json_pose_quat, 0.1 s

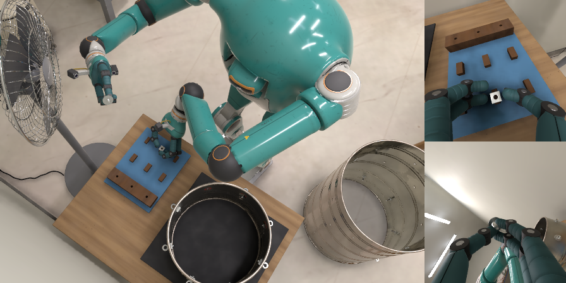R 493 -148 348, 31 86 41, 41 26 -87, 0, tips 0 -4 145, 12 8 147, -12 3 145. L 436 -62 13, 67 6 -74, -7 -99 -15, 21, tips 0 20 130, 12 -18 130, -12 -19 130. Base. Camera 644 344 1253, -27 -24 -93, -74 68 4
{"right": {"position": [0.493, -0.148, 0.348], "rotation": [0.795, -0.544, 0.010, -0.268], "gripper": 0.000, "thumb": [0.000, -0.004, 0.145], "index": [0.012, 0.008, 0.147], "middle": [-0.012, 0.003, 0.145]}, "left": {"position": [0.436, -0.062, 0.013], "rotation": [0.058, -0.931, 0.061, -0.355], "gripper": 0.021, "thumb": [0.000, 0.020, 0.130], "index": [0.012, -0.018, 0.130], "middle": [-0.012, -0.019, 0.130]}, "base": [0.000, 0.000, 0.000]}

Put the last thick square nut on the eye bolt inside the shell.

{"right": {"position": [0.492, -0.148, 0.348], "thumb": [0.000, 0.006, 0.139], "index": [0.012, -0.005, 0.142], "middle": [-0.012, -0.002, 0.143]}, "left": {"position": [0.436, -0.062, 0.011], "rotation": [0.060, -0.931, 0.055, -0.355], "thumb": [0.000, 0.019, 0.129], "index": [0.012, -0.017, 0.130], "middle": [-0.012, -0.020, 0.130]}}
